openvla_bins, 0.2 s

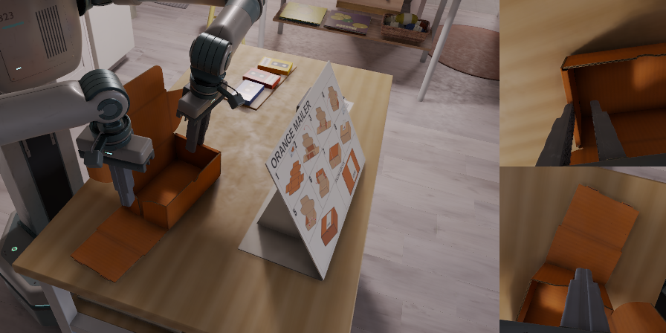R -253 66 906, -5 70 71, -96 -22 15, 0. L -133 -58 1065, -22 64 74, -49 58 -65, 24. Base. Camera 768, 6 -74 -67

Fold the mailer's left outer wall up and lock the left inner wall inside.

122 138 119 129 107 110 1 129 125 127 103 117 138 48 128 128 128
